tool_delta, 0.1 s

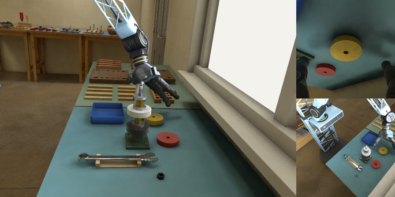R 51 372 927, 34 88 -32, 68 0 73, 152, tips 0 -92 176, 30 124 157, 0 91 178, -30 125 157. Camera 441, 3 34 94, 100 -8 0

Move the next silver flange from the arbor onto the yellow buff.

R487499479500500500497t500506500i500500501m500493500r500500500
